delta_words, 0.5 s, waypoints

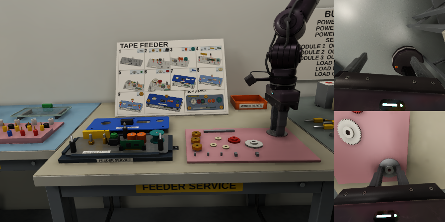R 309 284 668, 0 100 0, 2 0 100, 32. L -428 149 269, 0 100 0, 65 0 76, 110. Base. Camera 307, -1 31 95, 100 4 0

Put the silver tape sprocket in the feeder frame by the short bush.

R left 3 up 21 close 32 L right 0 B500500500
